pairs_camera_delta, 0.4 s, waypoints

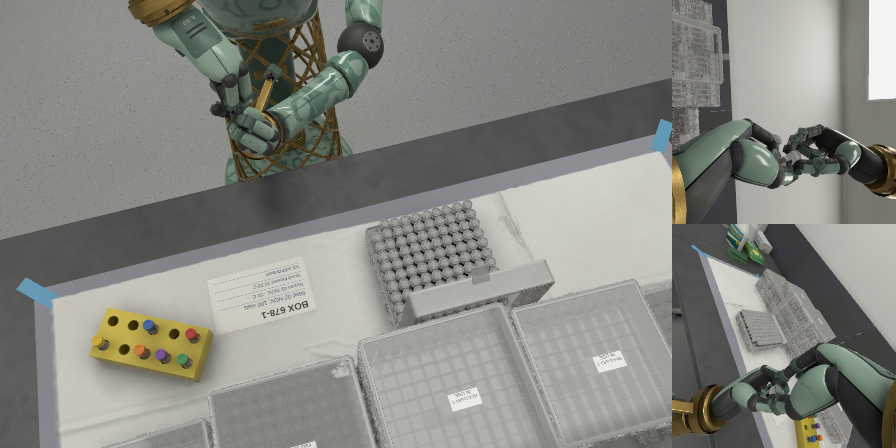R -115 -136 639, 2 44 90, 68 65 -33, 1, tips 12 30 104, 17 48 105, 5 37 53. L -128 -120 632, -55 -19 -81, -62 -56 55, 0, tips 15 -36 102, 15 -35 56, 5 -34 51. Camera 705, -2 -44 -90

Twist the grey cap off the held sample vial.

R: position x=+0 y=+0 z=+0 rotation rx=+0.0 ry=+0.0 rz=+0.0 grip=-1 thumb thumb_x=+0 thumb_y=-1 thumb_z=+0 index index_x=+0 index_y=+0 index_z=+0 middle middle_x=+0 middle_y=+0 middle_z=+0 | L: position x=+0 y=+0 z=+0 rotation rx=+0.0 ry=+0.0 rz=+0.1 thumb thumb_x=+0 thumb_y=-21 thumb_z=-9 index index_x=-1 index_y=+5 index_z=-2 middle middle_x=+1 middle_y=+4 middle_z=-1
